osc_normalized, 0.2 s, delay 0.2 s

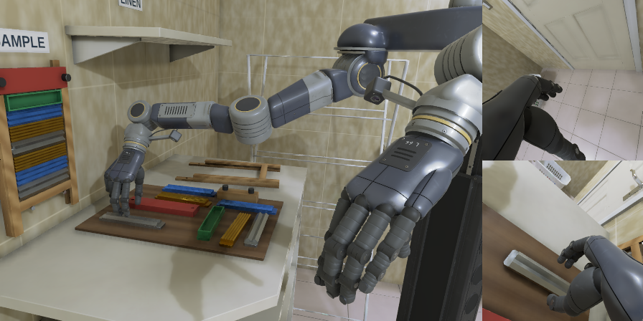R 609 -418 54, 0 0 -100, 71 71 0, 52, tips 15 13 124, 24 80 125, 6 80 125, -10 40 67, -21 39 60. L 522 218 221, 0 0 -100, -100 0 0, 96, tips 15 12 123, 21 -106 124, 4 -106 125, -13 -107 122, -28 -104 102. Base. Camera 817 430 426, -51 -81 -28, -85 52 4

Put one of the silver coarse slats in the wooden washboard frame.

[-0.001, 0.013, -0.082, 0.019, 0.003, 0.000, 0.16, 0.000, 0.000, 0.000, 0.000, -0.007, 0.000, 0.000, -0.007, 0.000, 0.000, 0.000, 0.000, 0.000, 0.000, 0.000, 0.000, 0.000, 0.000, 0.000, 0.000, 0.000, -1.00, 0.000, 0.000, 0.000, 0.000, 0.000, 0.000, 0.000, 0.000, 0.000, 0.000, 0.000, 0.000, 0.000, 0.000, 0.000, 0.000, 0.000, 0.000]
